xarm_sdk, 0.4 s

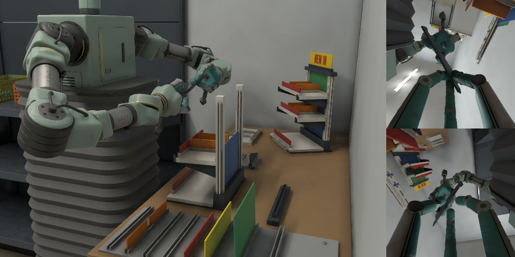R 320 19 1049, 1 100 0, -71 1 70, 22, tips 0 -20 147, 17 10 147, -16 9 147. L 358 68 1087, 0 -100 -1, 71 1 -71, 0, tips 0 9 146, 6 -4 146, -5 -4 146. Base. Camera 784 -1091 1260, -34 90 -25, 93 36 0
right.set_servo_cartesian([319.7, 18.8, 1048.9, 90.3, 45.6, 179.7])
right.set_gripper_position(134)
right.move_thumb(0.0, -19.9, 146.9)
right.move_index(17.1, 9.6, 146.7)
right.move_middle(-15.6, 9.0, 147.0)
left.set_servo_cartesian([358.0, 67.6, 1087.2, -90.8, 44.9, 179.4])
left.set_gripper_position(0)
left.move_thumb(0.0, 9.1, 146.4)
left.move_index(5.7, -4.1, 146.0)
left.move_middle(-4.5, -4.2, 146.0)
base.move(0.0, 0.0, 0.0)

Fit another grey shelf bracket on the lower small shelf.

right.set_servo_cartesian([320.2, 40.9, 1048.6, 90.9, 45.7, 179.7])
right.set_gripper_position(41)
right.move_thumb(0.0, -12.6, 147.0)
right.move_index(9.8, 6.2, 146.7)
right.move_middle(-7.8, 4.4, 147.0)
left.set_servo_cartesian([358.2, 68.1, 1087.2, -90.8, 44.9, 179.5])
left.set_gripper_position(155)
left.move_thumb(0.0, -13.8, 132.1)
left.move_index(-20.5, 11.8, 123.5)
left.move_middle(22.2, 12.8, 123.4)
